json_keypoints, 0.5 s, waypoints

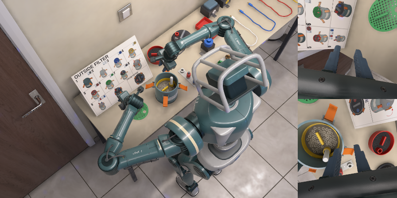R 458 -32 209, 24 9 -97, 96 -16 23, 28. L 433 267 210, 54 6 -84, -84 2 -54, 30. Base. Camera -220 553 1655, 36 -25 -90, -65 -76 -5
{"right": {"points": [428.8, -43.4, 325.0, 434.9, -28.7, 203.7, 481.2, -36.3, 214.6]}, "left": {"points": [368.4, 259.3, 311.1, 412.2, 267.2, 196.8, 454.2, 266.2, 223.8]}, "base": [0.0, 0.0, 0.000]}

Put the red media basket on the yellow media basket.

{"right": {"points": [567.0, -148.4, 296.8, 610.4, -105.6, 190.7, 646.5, -134.1, 204.9]}, "left": {"points": [368.3, 259.0, 311.1, 412.2, 267.1, 196.9, 454.2, 266.1, 223.9]}, "base": [0.0, -0.1, 0.000]}
